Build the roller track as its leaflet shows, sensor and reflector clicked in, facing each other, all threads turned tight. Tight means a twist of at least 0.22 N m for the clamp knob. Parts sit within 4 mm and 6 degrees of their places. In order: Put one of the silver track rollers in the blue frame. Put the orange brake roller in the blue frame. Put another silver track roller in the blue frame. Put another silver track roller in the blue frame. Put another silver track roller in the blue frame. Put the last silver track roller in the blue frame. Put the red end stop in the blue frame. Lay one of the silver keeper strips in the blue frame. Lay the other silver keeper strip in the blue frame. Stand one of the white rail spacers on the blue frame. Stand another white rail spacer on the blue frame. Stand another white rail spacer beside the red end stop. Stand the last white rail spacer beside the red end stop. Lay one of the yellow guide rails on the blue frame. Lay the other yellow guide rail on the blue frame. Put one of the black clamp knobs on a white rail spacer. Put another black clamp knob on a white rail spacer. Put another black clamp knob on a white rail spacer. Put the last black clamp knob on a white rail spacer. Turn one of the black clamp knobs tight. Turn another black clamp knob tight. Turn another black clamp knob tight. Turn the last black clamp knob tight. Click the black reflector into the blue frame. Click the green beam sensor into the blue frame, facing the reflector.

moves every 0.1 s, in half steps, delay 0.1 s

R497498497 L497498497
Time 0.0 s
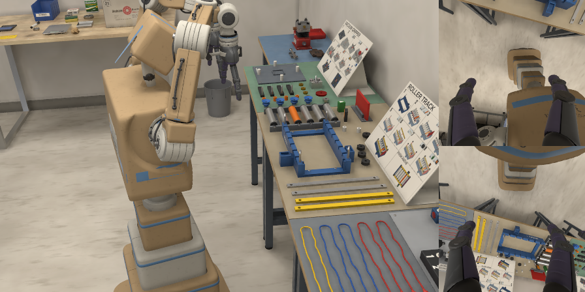C530 R503646608500600500469500595126t500426646i500574647e479589558 L490651666500600500532500405126t500575646i500426647e438589686

R497494497 L497494497
R497484497e501488504 L497482497e503486497
R497468497e507472505 L496468498e504470502
R499456498e501462507 L499456498e503460500
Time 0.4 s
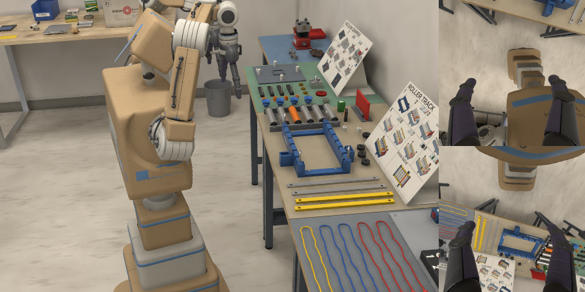C530 R503644608500600500469500595126t500426646i500574647e478588558 L490648666500600500532500405126t500575646i500426647e438588686

R499448498e486460514 L499448498e501456489
R497444497e481460515 L497444497e500456484
R496454498e493460508 L497452497e502460493
R499460498e501462502 L499460498e504462499
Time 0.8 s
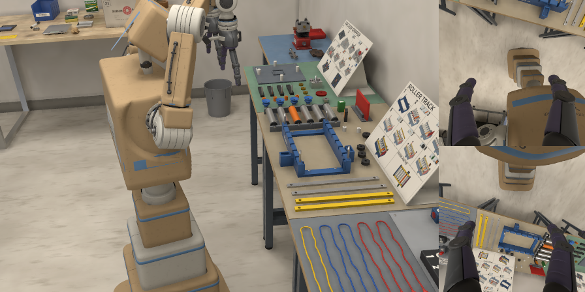C530 R503633608500600500469500595126t500426646i500574647e475579560 L490637666500600500532500405126t500575646i500426647e438578684

R500460497e503462500 L499460498e506462501
R499458498e500462503 L499458498e503460497
R497456497e498460504 L499456498e502460496
R497456497e501460502 L497456497e504460499
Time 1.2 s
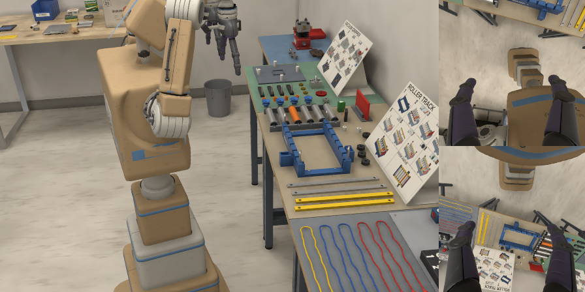C530 R504624608500600500469500595126t500426646i500574647e475570560 L490629666500600500532500405126t500575646i500426647e438569684

R497458497e506460501 L497458497e506460501
R499462498e510460500 L499462498e507462505
R499472498e522464492 L499472498e510468515
R499484498e518480493 L497484497e507482512
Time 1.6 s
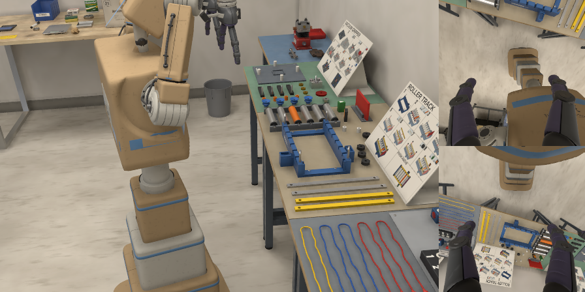C530 R504616608500600500469500595126t500426646i500574647e476561560 L490620666500600500532500405126t500575646i500426647e438560685

Re506496501
hold
R496498495
hold
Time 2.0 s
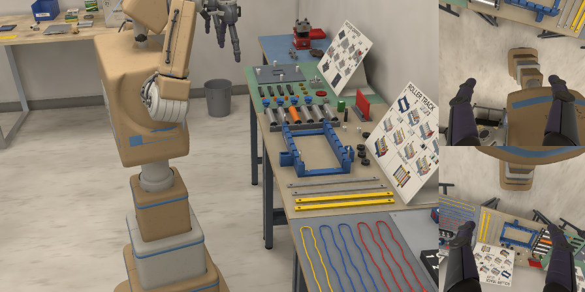C530 R504615608500600500469500595126t500426646i500574647e478558559 L490619666500600500532500405126t500575646i500426647e439558686

hold
L501502504500498500500
L506514523502488499500
L513534551502472499500
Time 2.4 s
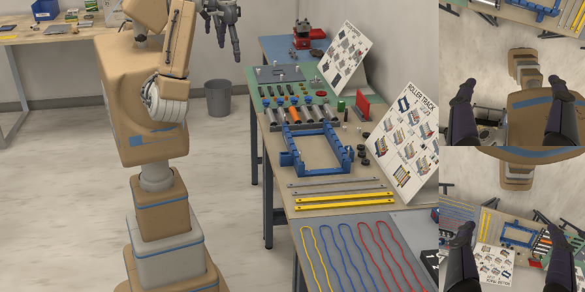C530 R504615608500600500469500595126t500426646i500574647e478558559 L491620667500600500533500406126t500575646i500426647e439558687

L518560580502454499500
L519590603502438499500e519548587
R497498500 L512616616502428499500
L497638618502420499500
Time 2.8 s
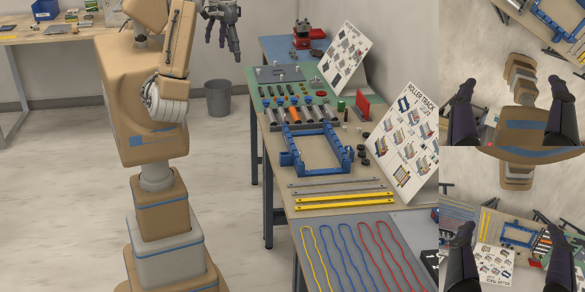C530 R504615608500600500469500595126t500426646i500574647e478558559 L495637687500600501567501426126t500575646i500426647e443565701

L479654607502414499500
L459664592502410499500
L442658572502412499500
L434638548500420497500
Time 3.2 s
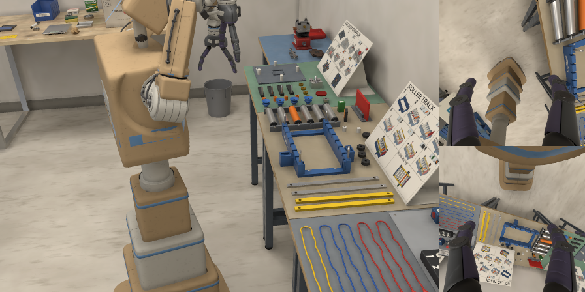C530 R504615609500600500469500595126t500426646i500574647e478558559 L489672709499600500598501482126t500575646i500426647e442586725

L435612527500434497500
L440586515502446499500
L461550506502466499500
L480522501502484499500
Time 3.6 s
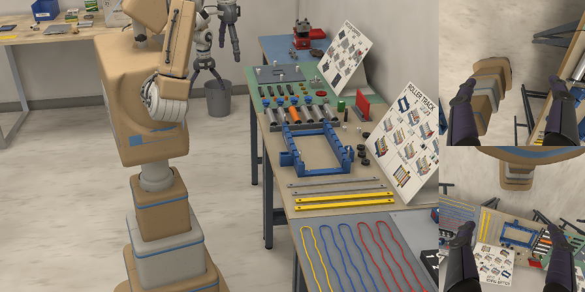C530 R503615608500600500469500595126t500426646i500574647e478558559 L477695716500600500596500528126t500575646i500426647e433603736

hold
L497498497500500500500
hold
hold
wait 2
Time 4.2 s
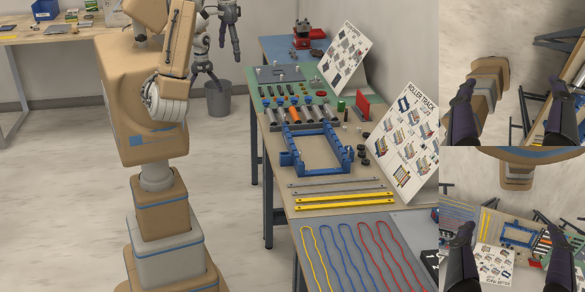C530 R503615608500600500469500595126t500426646i500574647e478558559 L475696716500600500595500531126t500575646i500426647e431606738

L499492496
L498492494
hold
hold
hold
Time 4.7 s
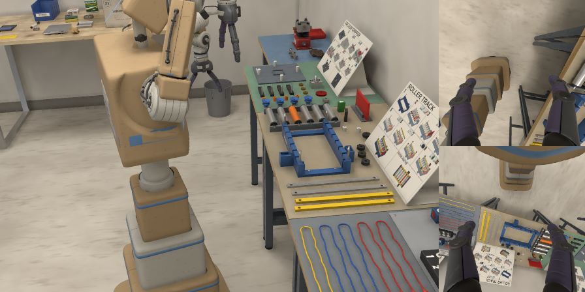C530 R504615608500600500469500595126t500426646i500574647e478558559 L475696715500600500595500531126t500575646i500426647e431605738

R504500492500498500500
R523510481500490500500
R554524465499476498500
R581542445497464497500e565514463
R600564427497452497500e588524447
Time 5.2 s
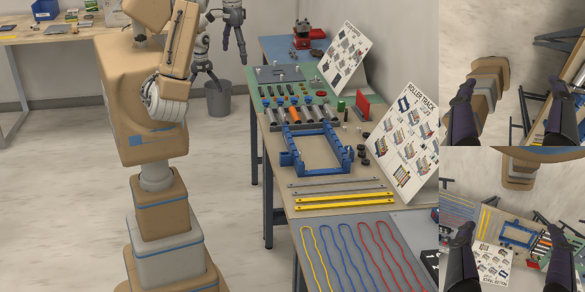C530 R510617605500600499460501592126t500426646i500574647e483558556 L475696715500600500595500531126t500575646i500426647e432605738

R612590412497442500500e601538434
R609616402497434500500e605556423
R596640392497428500500e602574413
R575658389497428500500e592590408
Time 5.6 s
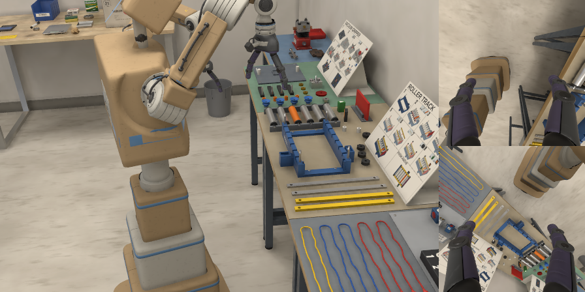C530 R534637587500600498426502567126t500426646i500574647e504567540 L475696715500600500595500531126t500575646i500426647e431606738

R546666391500428500500e577600404
R518662395502432499500e557604402
R494646407503440500500e537598411
R480620424503450500500e518584427
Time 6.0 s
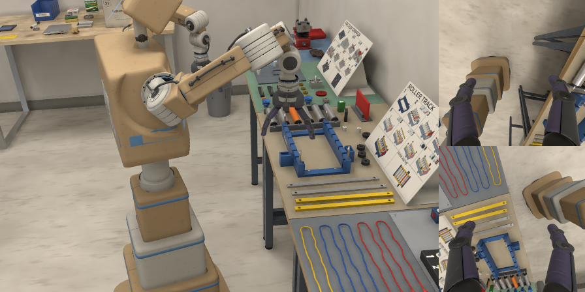C530 R545673564500600498402500519126t500426646i500574647e521588519 L475696715500600500595500531126t500575646i500426647e431606738

R472594440503460497500e506568441
R475562459502472499500e501548460
R484530480502486499500
R492510491
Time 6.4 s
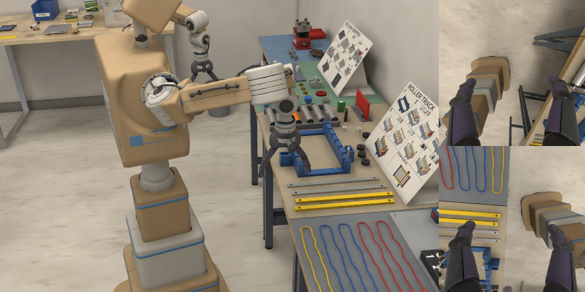C530 R541695551500600500401500488126t500426646i500574647e523603506 L475696715500600500595500531126t500575646i500426647e431606738

R497498497500500500500
hold
hold
hold
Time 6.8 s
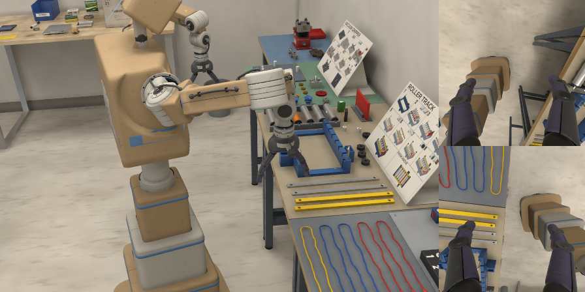C530 R540696550500600500401500486126t500426646i500574647e523604504 L475696715500600500595500531126t500575646i500426647e431606738

hold
R496496498
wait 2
Rt500501500i500499500 L499498498t500499500i500501500
Rt500512500i500488500 L497506500502500496500t500488500i500512500
L497518500504500489500
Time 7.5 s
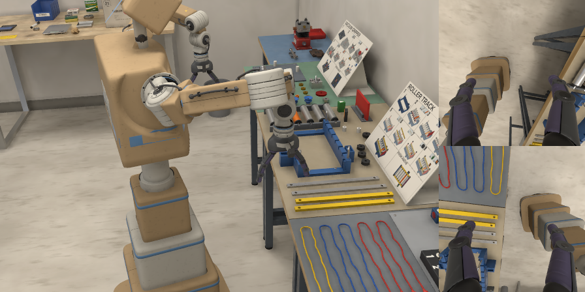C530 R540696550500600500401500486126t500426646i500574647e523604504 L475696715500600500595500531126t500574646i500426647e431606738

R497496500t500510499i500489499 L496534498506500482500t500489500i500511500
Rt500507499i500490499 L495548497508500475500t500493500i500511500e470548517
Rt500506500i500489500 L495548497509500472500t500494500i500511500e464558516
Rt500506500i500488500 L494540499508500475500t500495500i500511500e468554511
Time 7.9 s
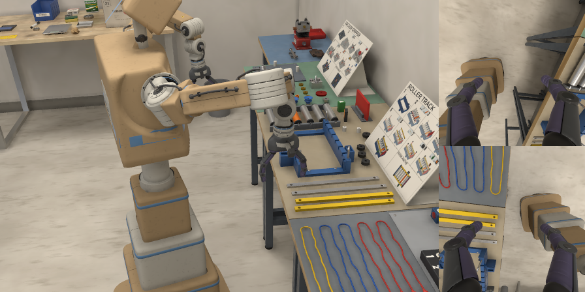C530 R540696550500600500401500486102t500440646i500559647e523604504 L475704715512599504594487531102t500560646i500441647e427612740

Rt500506500i500487500 L497528500506498482500t500494500i500511500
Rt500507500i500488500 L497516500504498489500t500493500i500511500
Rt500508500i500488500 Lt500492500i500511500
Rt500508500i500488500 Lt500492500i500511500
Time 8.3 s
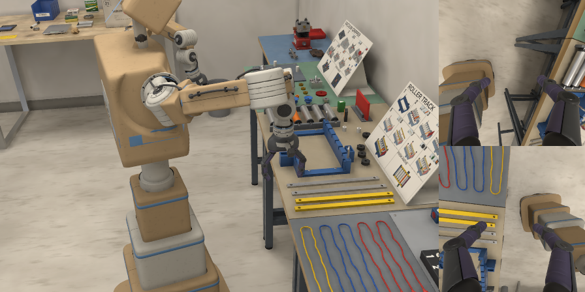C530 R540696550500600500401500486080t500448646i500544646e523604504 L475710716525596509591473531081t500552647i500455647e421620742

Rt500508500i500488500 L497498497t500492500i500512500
Rt500508500i500488500 Lt500492500i500512500
Rt500509500i500488500 Lt500493500i500505500
Rt500512500i500495500 Lt500489500i500505500
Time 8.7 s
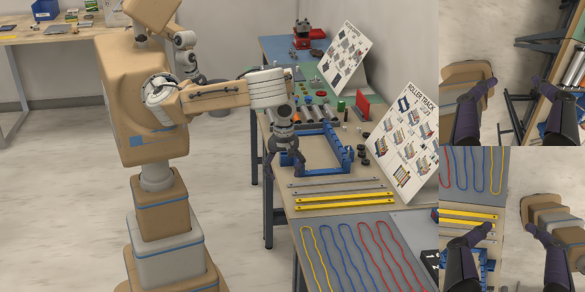C530 R540696550500600500401500486056t500458646i500530647e523604504 L475711715526596509591473531057t500542646i500468647e421621742

Rt500512500i500495500 Lt500488500 B503501498
Rt500512500i500498500 Lt500498499i500506499 B510503493
Rt500502500i500495499 Lt500490497i500518494 B517506487
Rt500509497i500482494 Lt500496499i500504499 B524509482
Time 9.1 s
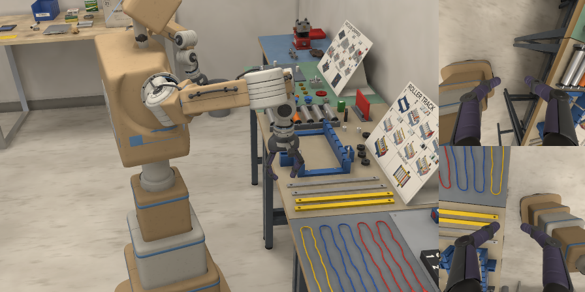C530 R540696550500600500401500487034t500472646i500523647e524604505 L477710716526596509591472530041t500531646i500473647e424620743

Rt500502500i500497500 Lt500489498i500510497 B531511477
Rt500512497i500488496 Lt500501502i500490503 B536512474
Rt500500502i500509503 Lt500502501 B540514471
R497498497t500499501 Li500491502 B542514469
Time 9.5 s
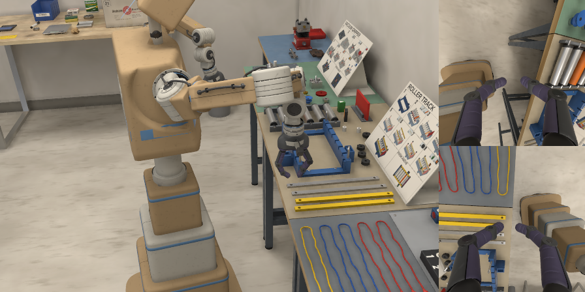C530 R548696551500600500400500494018t500479645i500513644e528604507 L497711721526596507593473524024t500523645i500482644e445620751

Ri500510503 B543514468
B542514469
B540514470
B536512473
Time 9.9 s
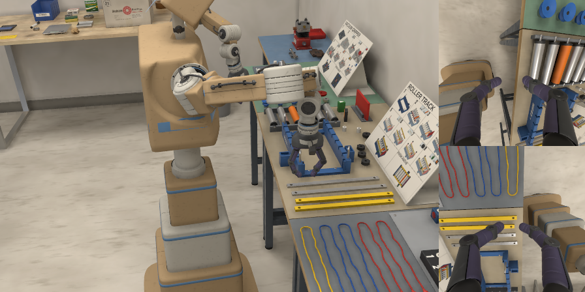C530 R559696552500600500400500504027t500478646i500521647e534604510 L524711726527596505595473515037t500527646i500474646e475620761

B530510478
B524509483
B517506488
B508503494
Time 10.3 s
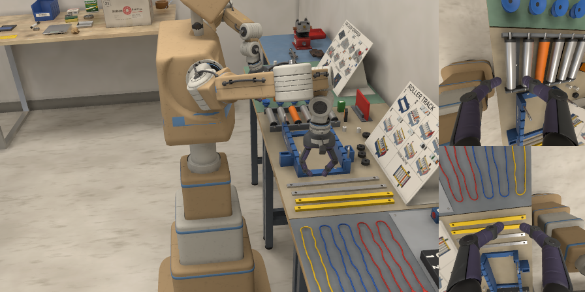C530 R567696552500600500401500511027t500478646i500521647e539604511 L544711728527596503596473508037t500527646i500473646e497621767

hold
hold
hold
hold
